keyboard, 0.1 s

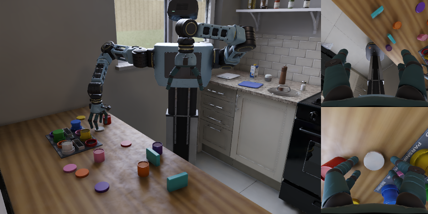R -368 608 1331, 0 100 0, -38 0 -92, 69, tips 19 -42 131, 19 43 131, -19 42 131, -19 -42 131. L 97 269 957, 0 100 0, -99 0 11, 112, tips 19 66 131, 19 -66 131, -19 -66 131, -19 66 131. Base. Camera 648, 0 35 94, 100 0 0

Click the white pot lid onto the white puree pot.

R> f9 x6 thumb 0 3 0 index 0 -3 0 middle 0 -2 0 ring 0 3 0
